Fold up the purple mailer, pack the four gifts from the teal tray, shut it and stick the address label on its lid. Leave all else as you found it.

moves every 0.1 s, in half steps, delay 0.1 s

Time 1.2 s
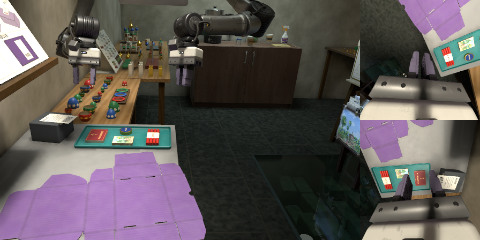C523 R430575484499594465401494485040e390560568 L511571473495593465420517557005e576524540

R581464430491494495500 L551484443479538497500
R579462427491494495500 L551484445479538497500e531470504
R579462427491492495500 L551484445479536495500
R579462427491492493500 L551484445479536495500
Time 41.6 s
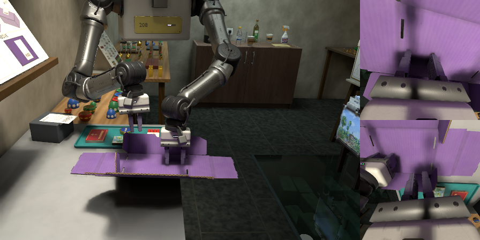C523 R471608467509598483404504473018e409591526 L504634465500599483400500498040e550562535

R477496465500424516540
R477498465500422514540
R477500465498422514540
R477498465498420516540
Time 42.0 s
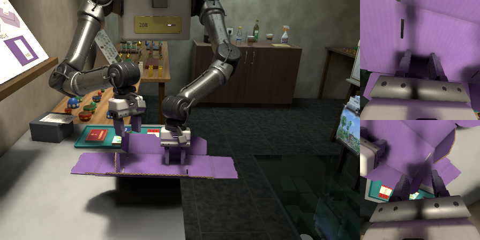C523 R467607459506599487434494425054e403582516 L504634465500599483400500498040e550562535

R477498465500420516535
R477498463500422516500
R477498467500426514500
R487498480499454508500
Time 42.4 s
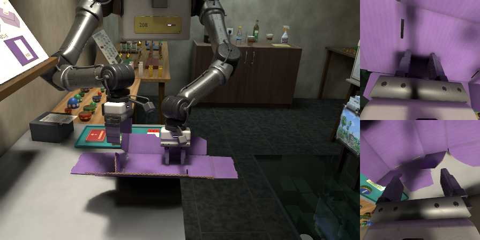C523 R462607451501599489488489401090e399573508 L504634465500599483400500498040e550562535

hold
R500502502500498500500
hold
hold
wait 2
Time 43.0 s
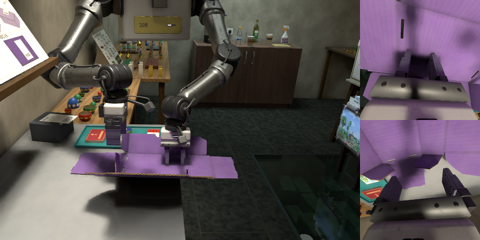C523 R461606449500599489502488401093e398570506 L504634465500599483400500498040e550562535

R499502504
hold
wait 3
R498498502e500508498 L501512504e506506499
Re499516494 Le512514496
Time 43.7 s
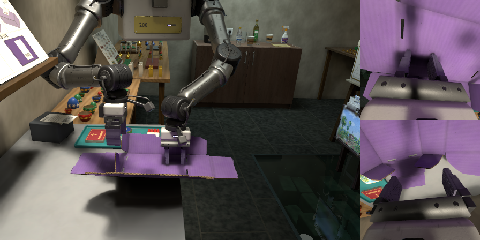C523 R460607449500599488502488401093e398570506 L504634465500599483400500498040e550562535

R500500502e499520492 Le514520498
Re499518494 Le512522498
R498502502e499516496 L501514504e508518501
R498502502e500510498 Le504514501
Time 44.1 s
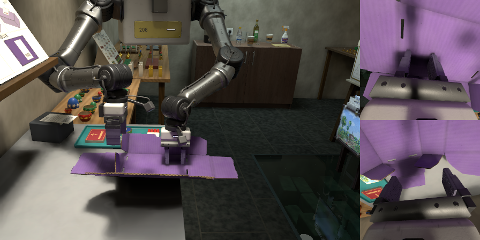C523 R461606449500599488502488401093e397574505 L504634465500599483400500498040e552564534

hold
hold
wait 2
R502502502 L503514504
R504502501500498500500 L505514503 B500500498
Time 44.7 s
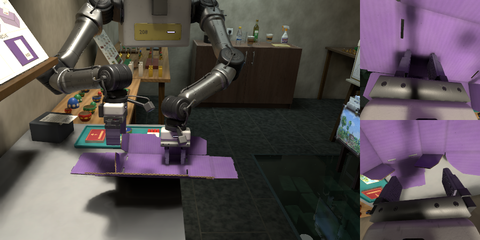C523 R460607449500599488502488401093e397575505 L504634465500599483400500498040e553565533

R510500501 L511514505500498500500 B500500496
R514500500500498500500 L515514506 B500500493
R520500499500496500500 L521514507498496500500 B500500491
R524502499500494500500 L525514509498494500500 B500500489
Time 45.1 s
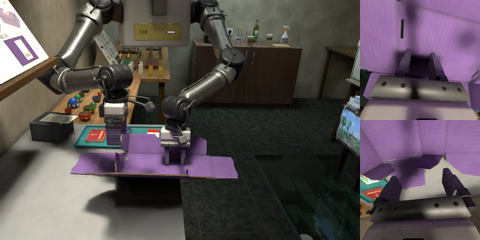C523 R461607449500599488502488401093e398575505 L504634464500599483400500498040e554565533

R528502500500494500500 L530514510500494500500 B500500487
R534502499500494500500 L534514512500494498500 B500500485
R538500499500494500500 L538514511500494498500 B500500483
R540500499500494500500 L540514513500492500500 B500500481
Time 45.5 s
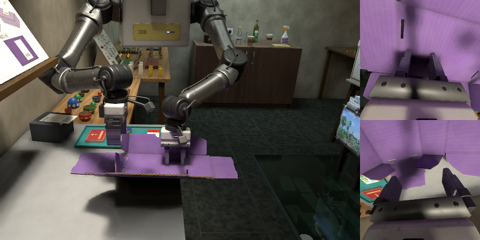C523 R461607449500599488503488401093e399575506 L504634464500599483400500498040e556566531

R544502500500492500500 L544514514498492500500 B500500480
R548502497500490500500 L546514514498492500500 B500500479
R548500497500490500500 L549514516500492500500 B500500478
R550500499500492500500 L551514515500490500500e538500513 B500500477
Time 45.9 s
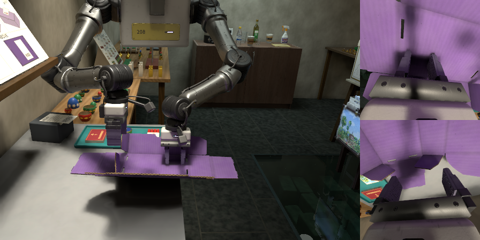C523 R461607449500599488503488401093e401574508 L504634464500598482400500498040e559566529

R552500499500492500500 L551514515500490498500 B500500477
R552500499500490500500 L551514515500490498500 B500500476
R552502499500490500500 L553514515500490500500 B500500476
R552502499500490500500 L551514515500490500500 B500500476
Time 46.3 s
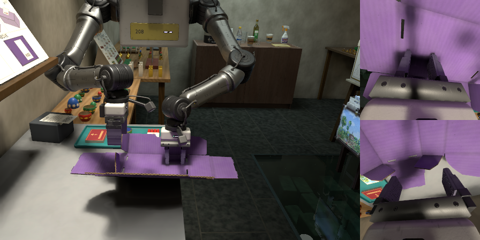C523 R461607449500599488502488401093e403573511 L504634464500599483400500497039e562565525

R552500499500490500500 L551514515500490500500 B500500477
R550500499500490500500 L549514516500492500500 B500500478
R546502500500492500500 L549514516498492498500 B500500479
R544500498500492500500 L546514514498492498500 B500500479
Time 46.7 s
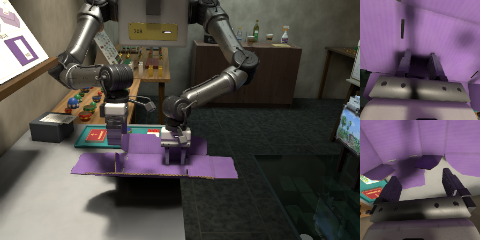C523 R461607449500599488503488401093e405572513 L504634464500599483400500497039e565565522

R542500498500492500500 L544514514500492500500e532498512 B500500481
R540502501500494500500 L540514513500492500500 B500500483
R536502499500494500500 L536514511500494498500 B500500484
R530500500500494500500 L534514512500494498500 B500500485
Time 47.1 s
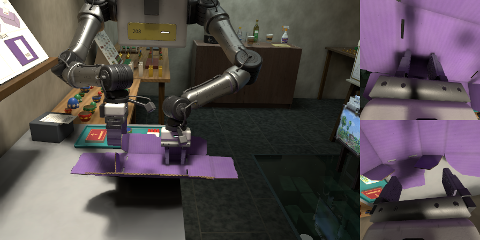C523 R461607449500599488502488401093e407571515 L504634464500598483400499497039e567564519

R526500500500494500500 L530514510500496500500 B500500488
R520500501 L523514509500496500500 B500500490
R518502500500498500500 L519514507 B500500492
R512502500500498500500 L515514508 B500500495
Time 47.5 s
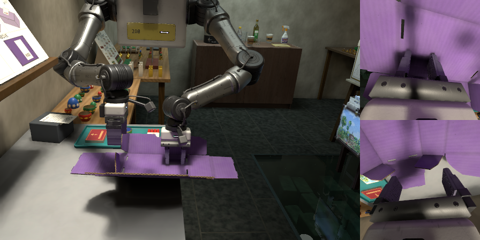C523 R461607449500599488503488401093e408569517 L504634464500599483400500497039e568564518

R506500501 L511514507 B500500497
hold
hold
R499520510520502499500 L501508504
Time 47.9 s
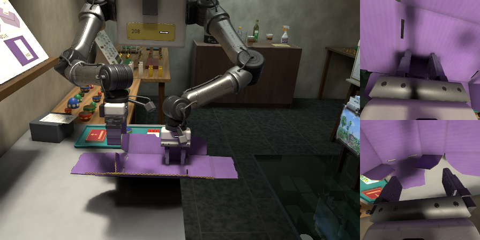C523 R461606449500599488502488401093e409569517 L504634464500599483400500498039e568564517

R498538516536504499500 L501512506
R500538514532504500500 L501514506
R500530512520502501500
R499518522510500501500
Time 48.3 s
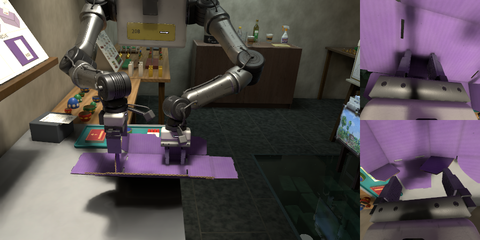C523 R461612451500600507500507400093e415567516 L504634464500598483400500498039e568564517

R498506533
R498508543504500499500
R498508543506500501500
R498512543
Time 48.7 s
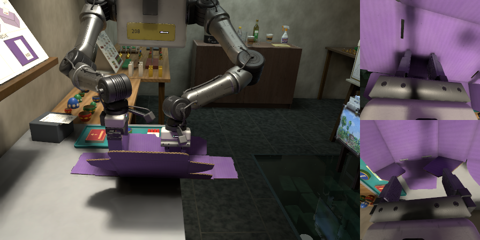C523 R461613456500599511500511401093e413570518 L504634464500599483400500498039e568564517

R498514541
R497518535498500500500
R498522529494500499492
R498520516498500500500
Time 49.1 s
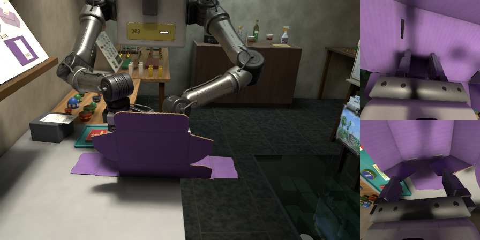C523 R461615463500599511500511401093e408575521 L504634464500599483400500498039e568564517

R499516506504500501485
R500518502506500501500
R500518502506500499481
R500518502506500499500
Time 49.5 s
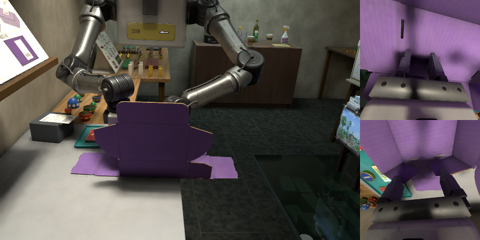C523 R461616464500600509500509400079e408576522 L504634464500599483400500498039e568564517

R502516502504500499484
R504518499
R504516499502500502488
R504516499
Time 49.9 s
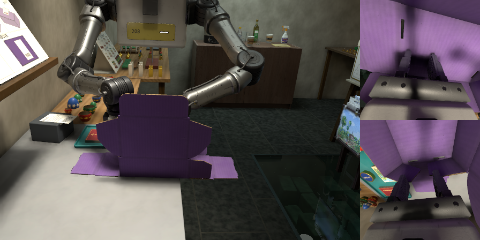C523 R461617463500599512500512401053e409576521 L504634464500599483400500498039e568564517

R504514499498500500493
R504516499
R504516499496500499495
R504518499492500499500
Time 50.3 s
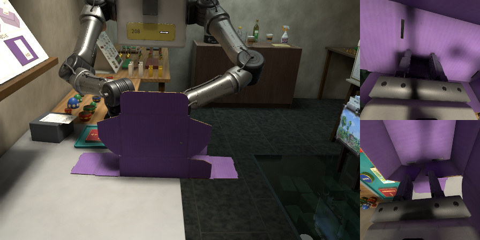C523 R462618462500599512500512401038e411575521 L504634464500599483400500498039e568564517

R504518499490500501495
R504520499488500502500
R504518501486500500496
R500522502490500499500
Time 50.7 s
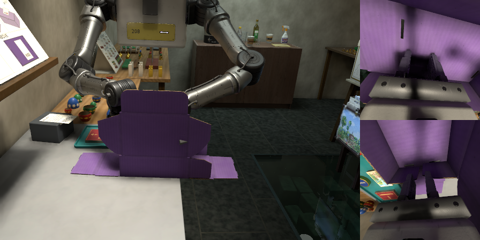C523 R463619461500600505501505400024e410576522 L504634464500599483400500498039e568564517

hold
R499518504
hold
hold
L501470506500500500461
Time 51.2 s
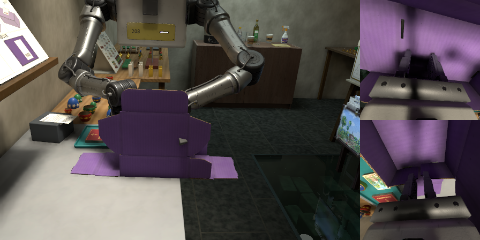C523 R463620461500600500501500400018e409577523 L504634464500599483400500498039e568564517

L503426506
L506402499498500502500
L514408496501500506500e534454495
L530430496502502514500
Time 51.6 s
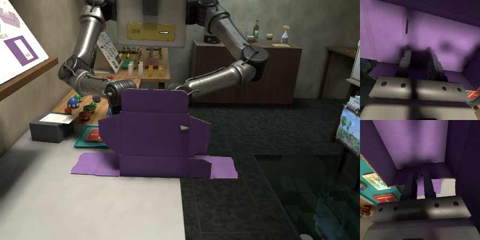C523 R463620461501600500501500400018e409577522 L505622465500598482400499498040e572559516

L549450491503502524500
L571476490505502536500
L585492486506504542500
L595500487506504546500
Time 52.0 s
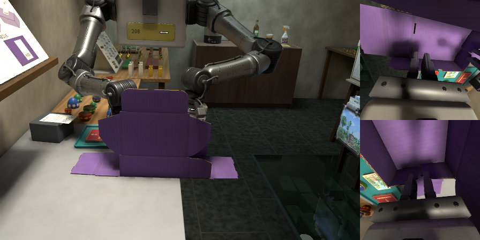C523 R463620461501600500501500400018e409577523 L515610463482597485402482499006e585553522

L593500483506504546500
L586504476506504544500
L570506464506504542500
L547510447503502536500
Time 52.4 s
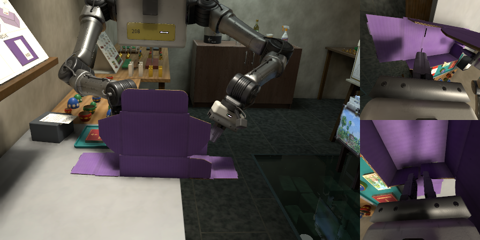C523 R463620461501600500501500400018e409577523 L534610458451587490413451500000e597555533

L523516430502502528500
L498526426503502522500
L480530430502502518500
L465536452501502510500
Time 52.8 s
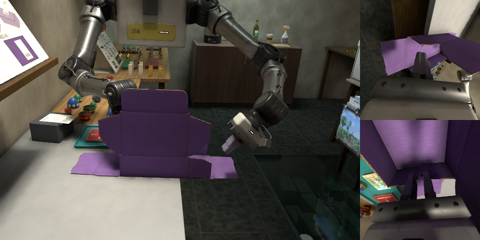C523 R464620461501600500501500400018e409577523 L541613444432573493427432500000e586561526

L456542476501500504500
L453546496
L459542508498498498500
L476528528493494495500e539516531
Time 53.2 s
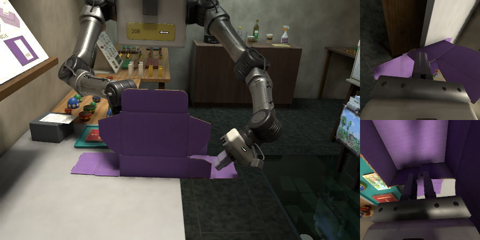C523 R464620461501600500501500400018e410577523 L533621437428569494431428499000e570565518

L494512545489488491500
L502506556486486486500
L491502556483486482500
L477502552483488476500
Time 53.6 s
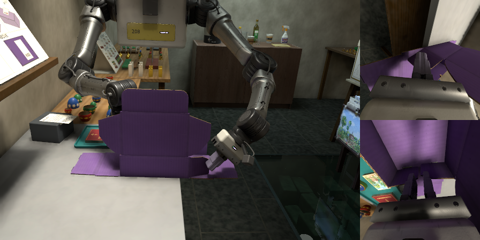C523 R464620461501600500501500400017e409578522 L530625445434573483426433499000e583567528

L468504549486490472500
L457502538488492469500
L451502529490494469500
L446500518491496465500
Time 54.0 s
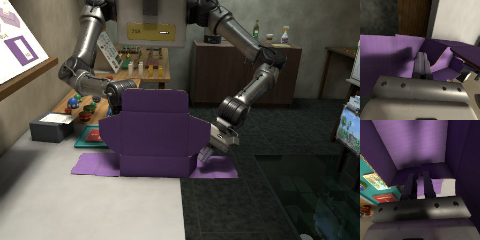C523 R464620461501600500501500400017e409577522 L523626455452582469414449500000e591563532

L447500509495496460500
L447500497495496460500
L448500487497498464500
L452500474498500472500
